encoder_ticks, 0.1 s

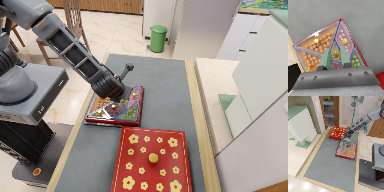R joints 6 33 110 -124 -46 -124, 523 67 96, 16 58 -80, 97 -26 1, 26. Torso joints 523. Camera 647 -380 599, -6 66 -75, 99 14 5
2111,2421,3294,633,1528,636,26,523

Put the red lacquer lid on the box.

2150,2398,3250,583,1497,726,26,523
